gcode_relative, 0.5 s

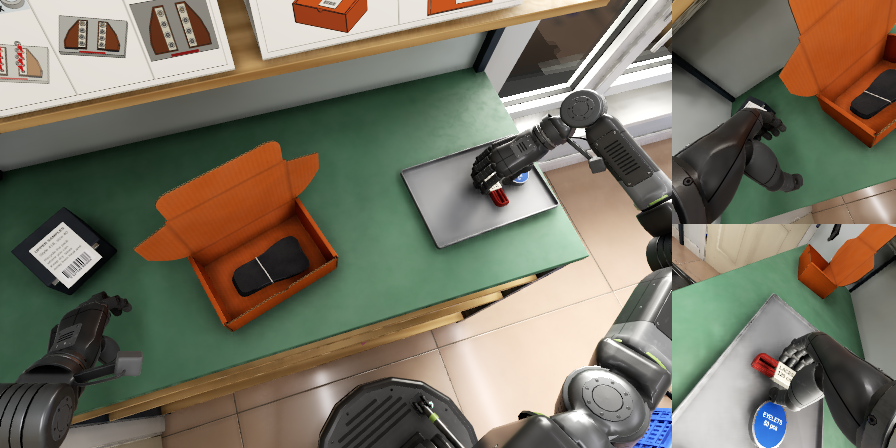R 423 -496 870, 1 2 -100, 29 96 3, 42, tips 15 18 124, 21 76 125, 4 76 125, -13 76 122, -27 78 109. L 567 258 991, -4 -10 -99, -96 28 1, 73, tips 15 -3 124, 21 -91 126, 4 -91 125, -12 -91 122, -28 -93 108. Base. Camera 308 65 1652, 29 -26 -92, -61 -79 3

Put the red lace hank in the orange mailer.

T1 G91 G1 X0.0 Y0.0 Z0.0 A0.0 B0.0 C0.0 S27.1
T1 M100 (thumb) 0.0 8.4 0.0
T1 M100 (index) 0.0 -8.8 0.0
T1 M100 (middle) 0.1 -8.9 0.0
T1 M100 (ring) 0.0 -9.0 0.0
T1 M100 (little) 0.0 -7.3 0.0
T2 G91 G1 X0.0 Y0.0 Z0.0 A0.0 B0.0 C0.0 S73.1
